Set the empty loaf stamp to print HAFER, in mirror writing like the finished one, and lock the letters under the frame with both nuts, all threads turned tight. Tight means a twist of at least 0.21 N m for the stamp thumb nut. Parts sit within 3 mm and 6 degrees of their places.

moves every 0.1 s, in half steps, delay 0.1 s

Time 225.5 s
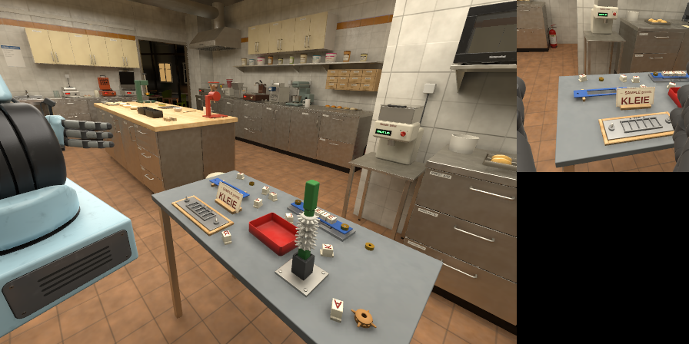C521 R365542454585507552552498414152t500408676i530590678m500590678r470590678e336435374

hold
R501488499
R501468499
R501452499
R501448499
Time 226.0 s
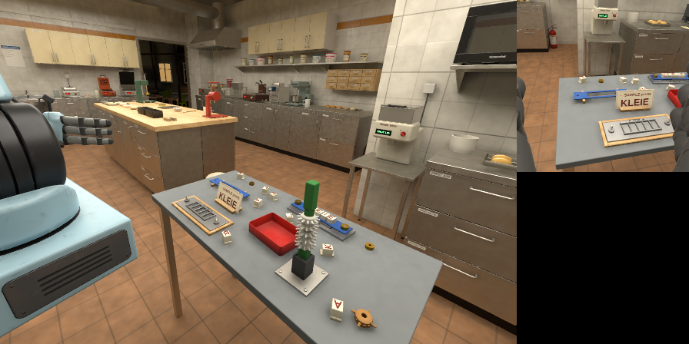C521 R365538454585507552552498414152t500408676i530590678m500590678r470590678e337433373

R500450500
R500452500
R501462501
hold
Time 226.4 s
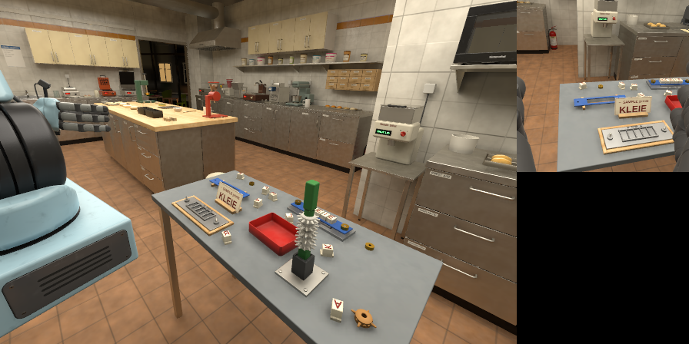C521 R365528454585507552552498414152t500408676i530590678m500590678r470590678e344426369

hold
hold
hold
hold
R501500501
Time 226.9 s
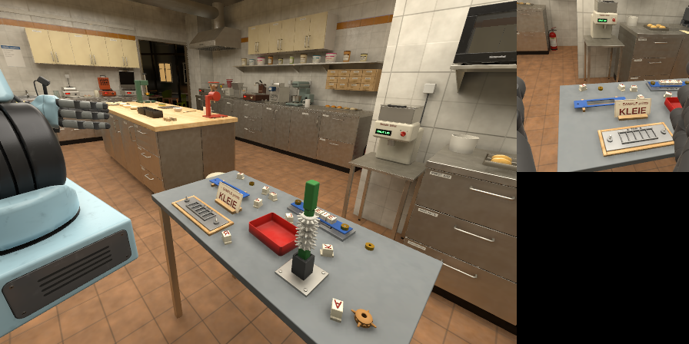C521 R365527455585507552552498414152t500408676i530590678m500590678r470590678e345425368

R504500504
R508500508499500501500
R510500513
R513500516499500501500
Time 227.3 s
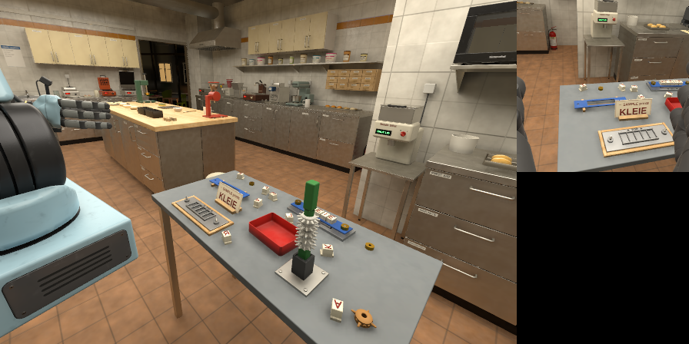C521 R366527456585508551552498414152t500408676i530590678m500590678r470590678e346425369

R517502520499498501500
R520502523497498503500e507498504
R524502527497498503500e507498504
R524502530497498503500
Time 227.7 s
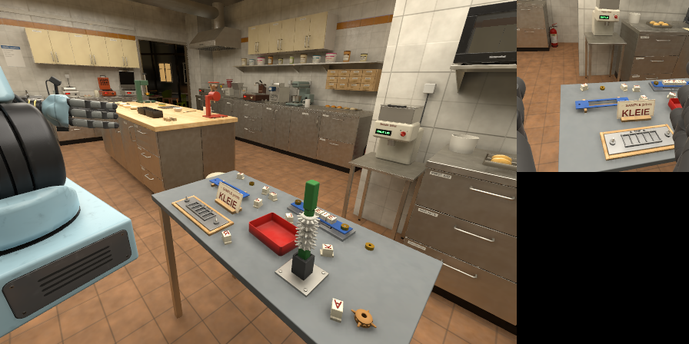C521 R369527460585509552552498415152t500408676i530590678m500590678r470590678e347425370

R531502534496498504500
R534502537496498504500
R538502538496498504500
R538502541494498503500
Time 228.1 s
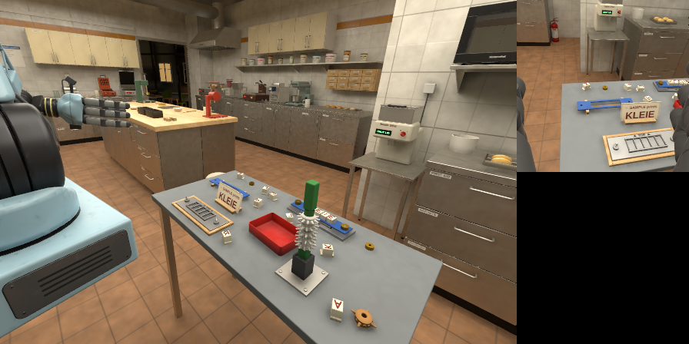C521 R376528468584513553553497415152t500408676i530590678m500590678r470590678e350424373

R544500544494498503500e517496511
R548500545496496504500e517496511
R552500544496496504500e523494514
R557500548493496504500e527494516
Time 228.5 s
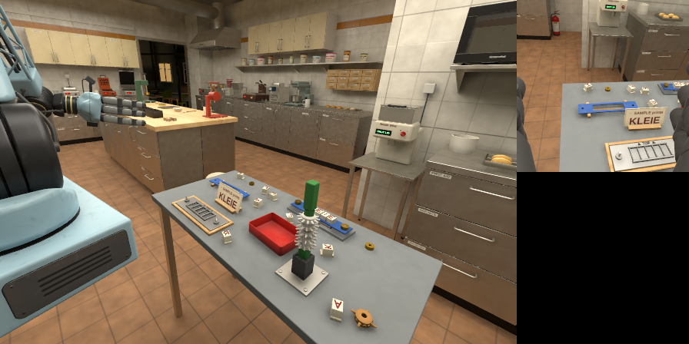C521 R385528477583516553555495416152t500408676i530590678m500590678r470590678e353424376

R561500549493496504500
R565498548493494504500
R569498547493494504500
R575498547493494504500e531494514
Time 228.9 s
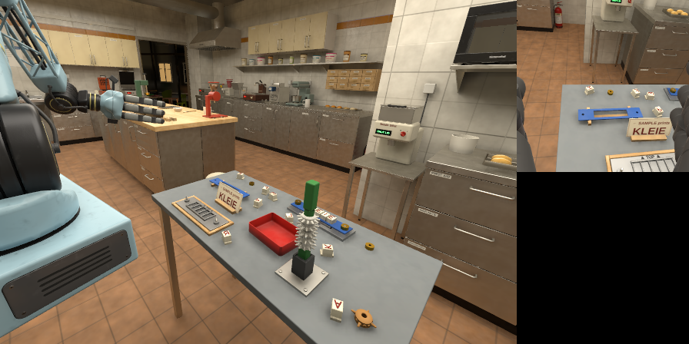C521 R398528487581521555557492418152t500408676i530590678m500590678r470590678e359423380

R576498545492494503500e530494516
R581498544492494503500e533494516
R586496541492494503500e538494516
R592496538490494501500e540494514
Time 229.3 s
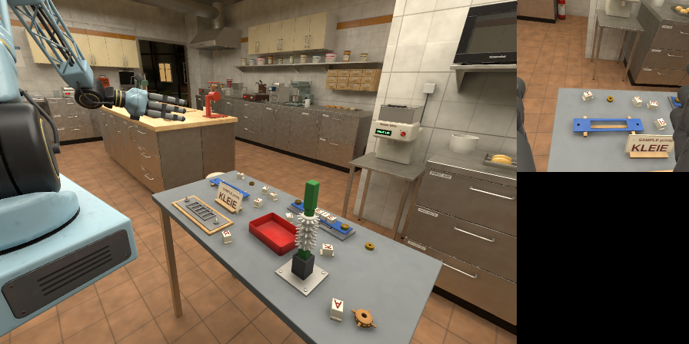C521 R414528497579526556560489421152t500408676i530590678m500590678r470590678e366422383

R596494534489494503500e541492513
R600494530489494503500
R605494525489494503500
R607496523489492503500
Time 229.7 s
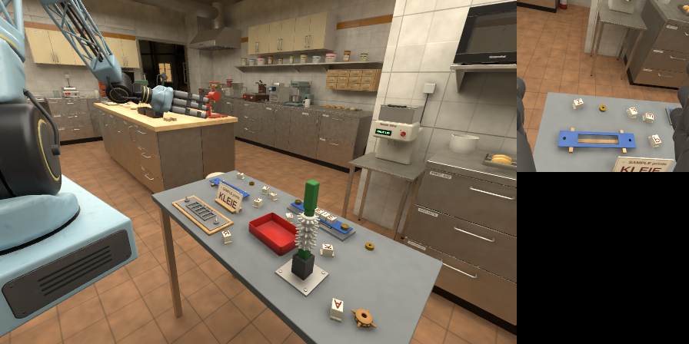C521 R434527504576532556563483424152t500408676i530590678m500590678r470590678e374421387

R610494517487492501500e544492507
R612494510486492503500e542494506
R612494504486492503500e544492504
R613494500486492503500e549492504
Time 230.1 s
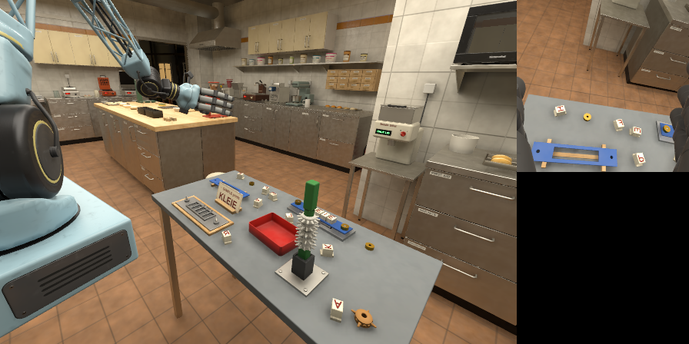C521 R457527507573538557567477430152t500408676i530590678m500590678r470590678e383419389

R610494497486490503500e549492501
R605494497484488504500e549492499
R595492499484486507500e548492497
R582488503486482508500e548490494
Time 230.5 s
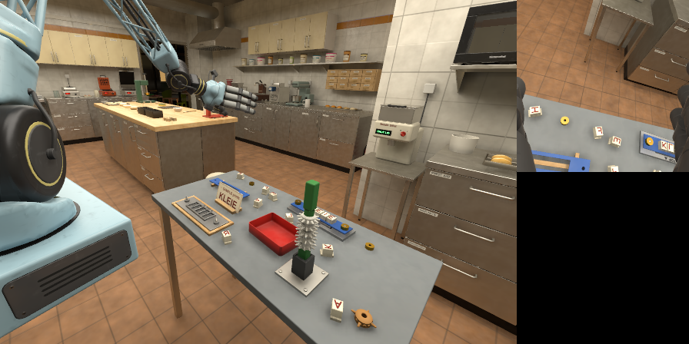C521 R479526507568546558573471438152t500408676i530590678m500590678r470590678e393418389

R564486507487480510500
R544486513486476511500
R524482521487474513500
R506478525487472513500
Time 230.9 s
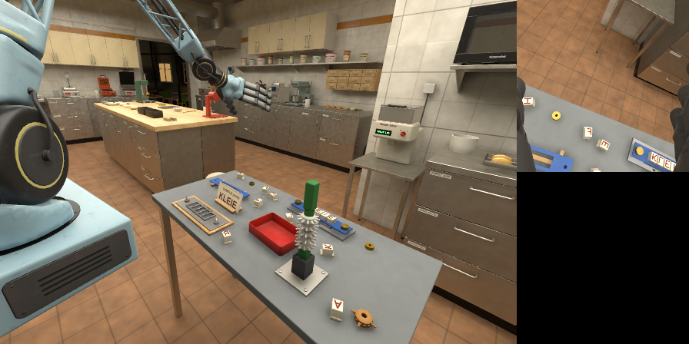C521 R491524510555556562583471453152t500408676i530590678m500590678r470590678e402416388

R492474525487472513500
R482472524487472513500e525492489
R476470521487472513500e533490484
R479466513487472513500
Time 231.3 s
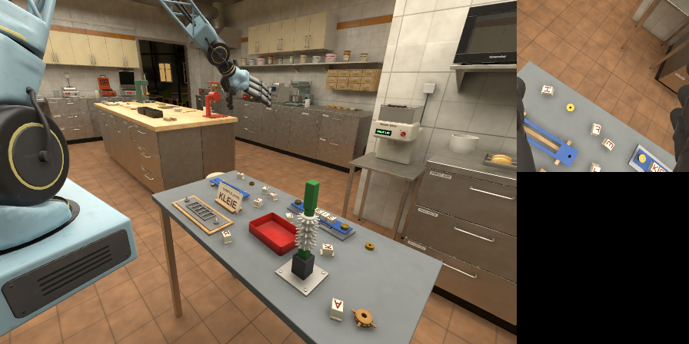C521 R488519515537566565593475473152t500408676i530590678m500590678r470590678e407415386

R476464507484472513500
R479464499483474511500e525494486
R484464490482476510500e527494484
R492462480480476508500e527494484
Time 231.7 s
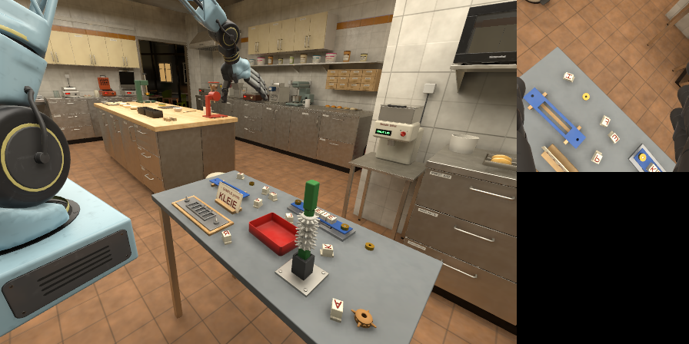C521 R483511515517577561598482496152t500408676i530590678m500590678r470590678e414413383

R493460473479478507500e523494486
R496460467480480506500e520494486
R503458460479482504500e520494486
R507458453476484504500e520496489
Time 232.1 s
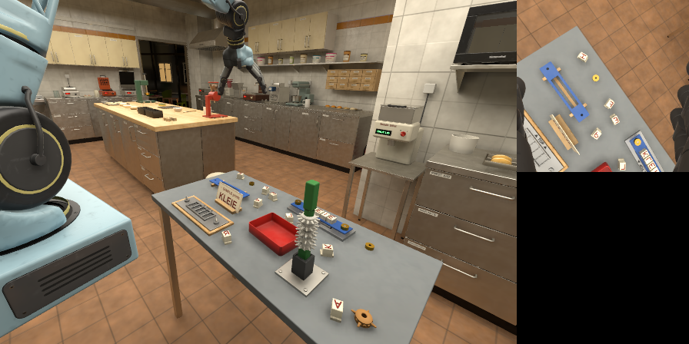C521 R482503508506586551598486513152t500408676i530590678m500590678r470590678e418412379

R511458449475486503500e520496489
R514456443475488503500e517496489
R520452438475490503500e517496489
R524452434473494501500e517498489
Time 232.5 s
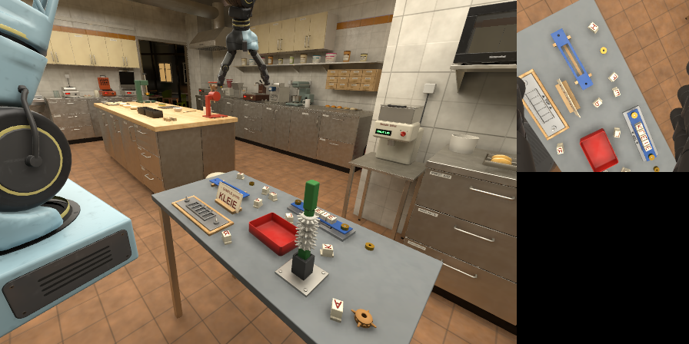C521 R484495498501593538597490522152t500408676i530590678m500590678r470590678e421411377

R530454431473498501500e520498489
R538458428472506500500e523500492
R545466432475514500500e524502496
R551480443479520499500e527504501
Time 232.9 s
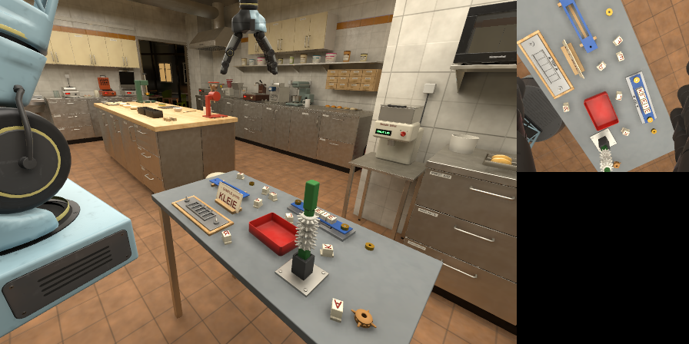C521 R491486483501598520597494523152t500408676i530590678m500590678r470590678e424410374

R549496459483526500500e528506503
R551508472489530500500e530508507
R551518480493532499500e528510508
R549524487497532497500e527510507
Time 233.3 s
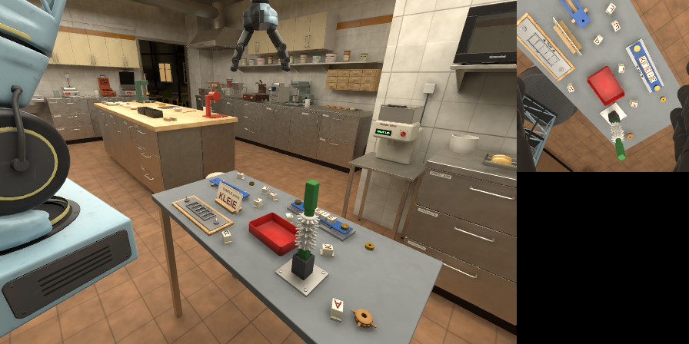C521 R501485474504599509600496504152t500408676i530590678m500590678r470590678e430411374

R548528494500532497500e527508504
R548532497503532497500e528508506
R544534499503532497500e527508504
R544534499504530499500e525510503
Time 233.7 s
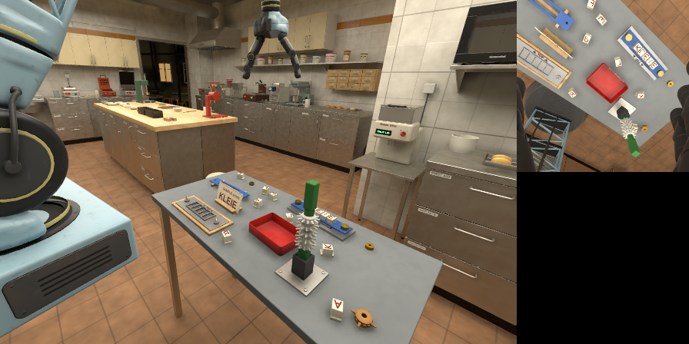C521 R513492473508599508597494478152t500408676i530590678m500590678r470590678e437413376

R540532500504530499500e525508503
R540532500504528499500e524508501
R537532500504526499500e521508501
R533530499507526499500e520508500
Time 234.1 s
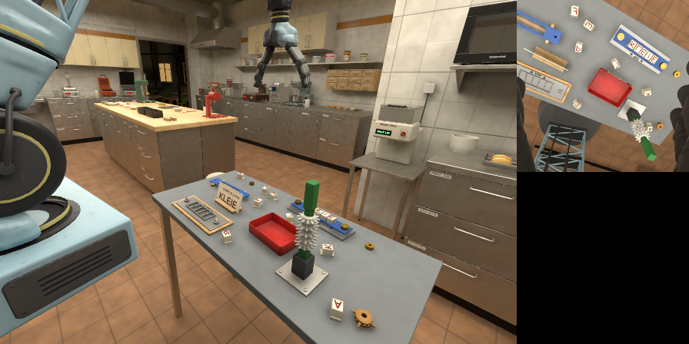C521 R520498473510599509592494460152t500408676i530590678m500590678r470590678e442415376

R530526499507524499500e520506497
R528524500506522500500e521506499
R530524499504520499500e520506500
R525524500504518499500e517506500
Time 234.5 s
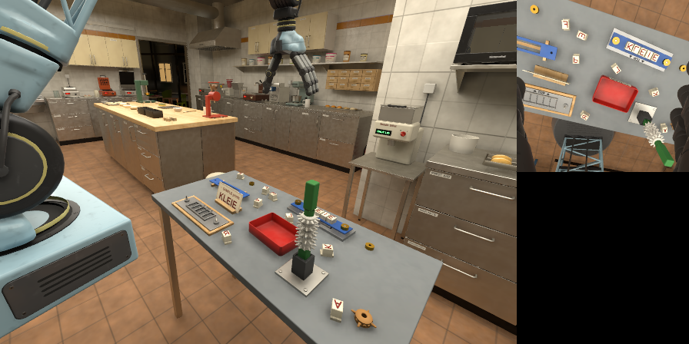C521 R526504473512599511583496445152t500408676i530590678m500590678r470590678e446416377

R523520497506518500500e516504499
R520514497506516500500e514504497
R518514499503514500500e513504499
R516514499503512500500e511504500
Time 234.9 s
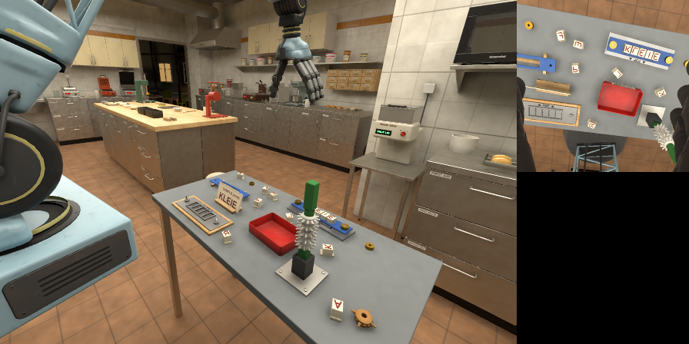C521 R531508473513598512576498435152t500408676i530590678m500590678r470590678e449417376

R514512500503510500500e510502499
R513512499503510500500e508502497
R511508497503508500500e507502499
R507508499503506500500e504502499
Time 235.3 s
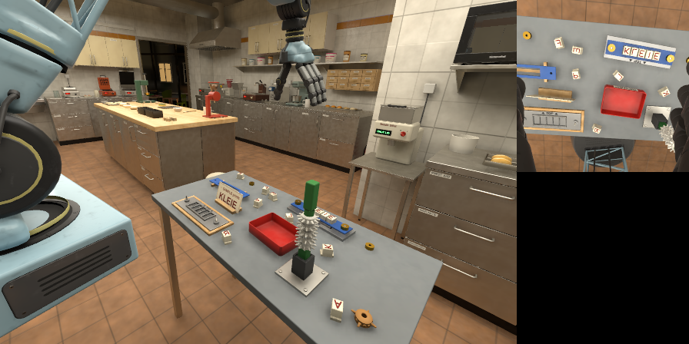C521 R534510472514598513571499429152t500408676i530590678m500590678r470590678e452418376

R504504499e504502499
R503502500500502500500
R503500500500502500500
R500500500
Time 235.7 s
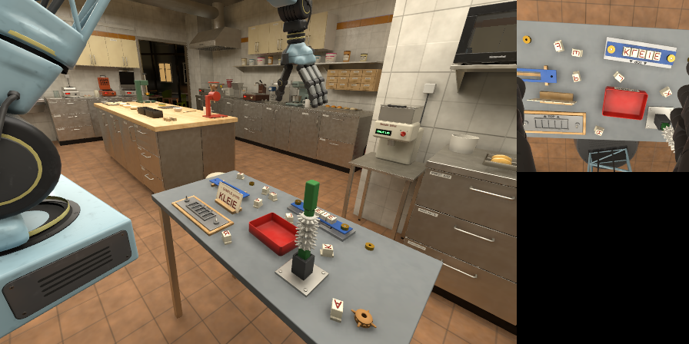C521 R535511472514598514569500428152t500408676i530590678m500590678r470590678e453419376

hold
hold
hold
Ri500504499r500504499
Ri500514494r500514494
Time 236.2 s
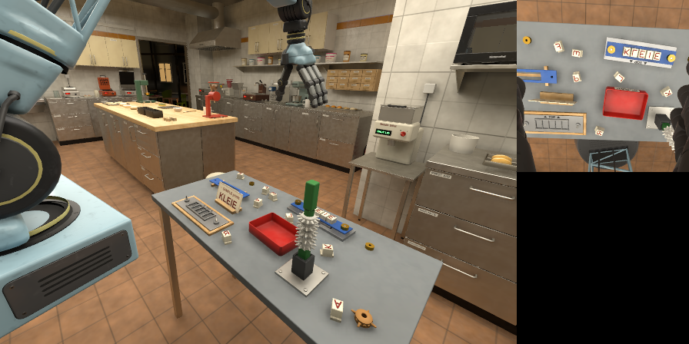C521 R535511472514598514569500427152t500408676i530590678m500590678r470590678e453419376

Ri500522488r500522488
Ri500522487r500522487
Ri500516489r500516489
Ri500513490r500513490
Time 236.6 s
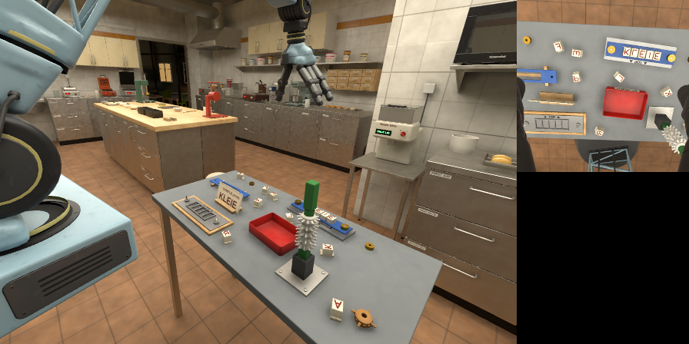C521 R535511472514598514569500427152t500407676i530614666m500590678r470614666e453419376

Ri500506495r500506495
Rr500509492
Ri500505496r500505496
R500504500i500504496r500504496
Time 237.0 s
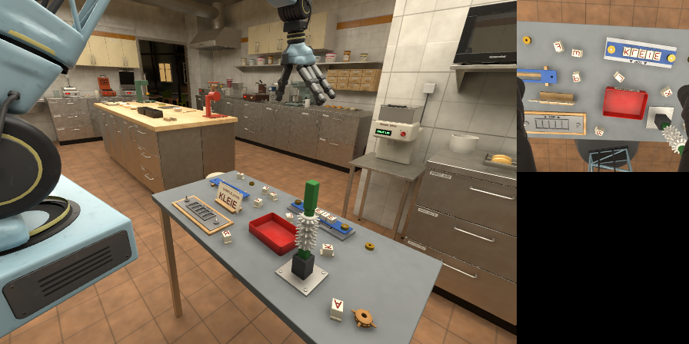C521 R535511472514598514569500427152t500407676i530621660m500590678r470622660e453419376

R500516500e500516500
R500532500i500503497e500532500
R500546500i500505496r500501499e500544500
R500552500i500503497e501544501
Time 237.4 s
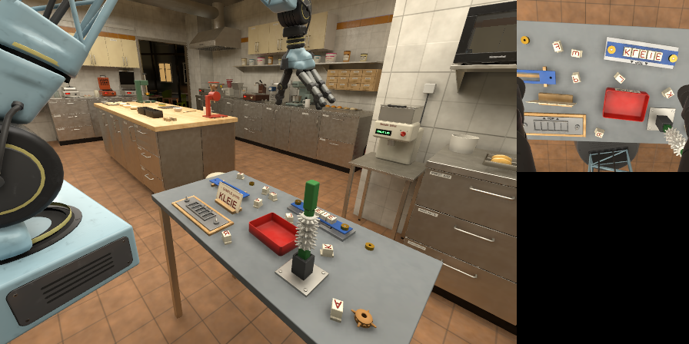C521 R535516472514598514569500427152t500407676i530621660m500590678r470625657e453422376

R500552500i500503497e501544501
R500546500e500542500
R500540500e500542500
R500540500e499542499
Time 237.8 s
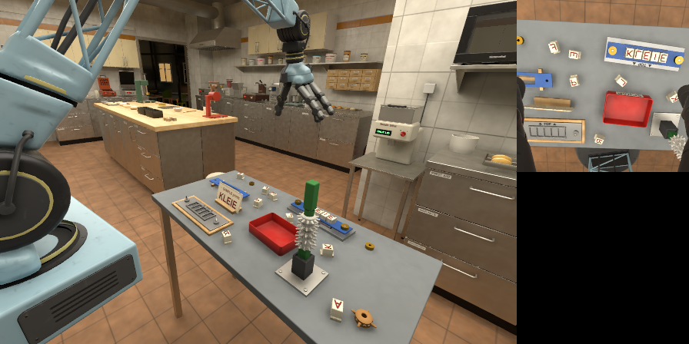C521 R535527472514598514569500427152t500407676i530625657m500590678r470625657e453433377

R500540500e499542499
R500542500e500542500
R500538500e500542500
R500540500e500542500
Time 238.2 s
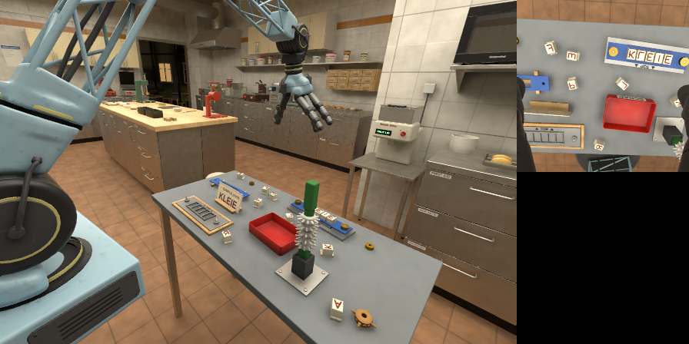C521 R535535472514598514569500427152t500407676i530625657m500590678r470625657e453440377

R501540499e500542500
R501536499e500542497
R500522500e499534496
hold
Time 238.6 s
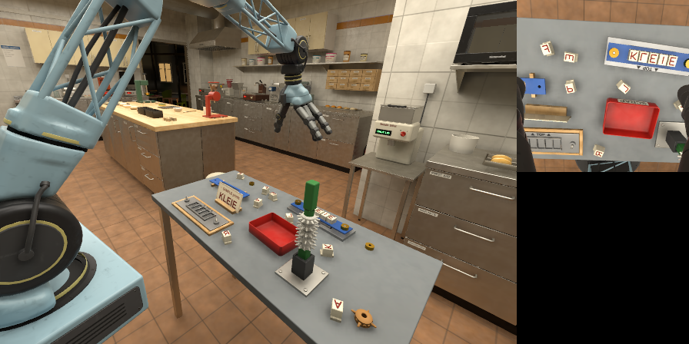C521 R535543472514598514569500427152t500407676i530625657m500590678r470625657e453448376

R499500499
hold
hold
hold
